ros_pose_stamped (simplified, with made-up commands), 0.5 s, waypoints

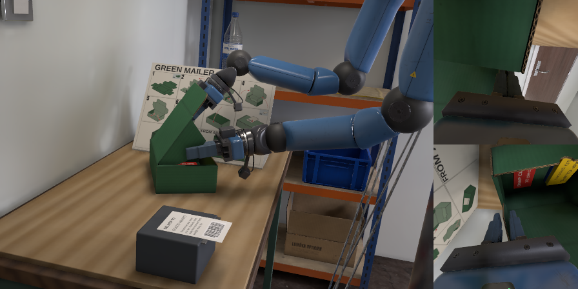R 619 -119 148, 62 22 -75, -35 94 -1, 20. L 567 87 117, 94 29 -19, -29 96 2, 6. Base. Camera 418 1072 437, 8 -95 -28, -99 -11 7
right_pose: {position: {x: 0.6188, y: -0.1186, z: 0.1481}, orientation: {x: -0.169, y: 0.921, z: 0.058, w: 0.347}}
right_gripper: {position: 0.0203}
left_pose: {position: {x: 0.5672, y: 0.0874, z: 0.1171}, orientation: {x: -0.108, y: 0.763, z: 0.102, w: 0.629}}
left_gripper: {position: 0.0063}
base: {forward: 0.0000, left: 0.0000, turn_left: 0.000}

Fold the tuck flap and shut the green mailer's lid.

right_pose: {position: {x: 0.5922, y: -0.1233, z: 0.1834}, orientation: {x: -0.199, y: 0.916, z: 0.044, w: 0.346}}
left_pose: {position: {x: 0.5678, y: 0.0876, z: 0.1151}, orientation: {x: -0.108, y: 0.765, z: 0.101, w: 0.627}}
left_gripper: {position: 0.0005}
base: {forward: -0.0002, left: -0.0002, turn_left: 0.000}
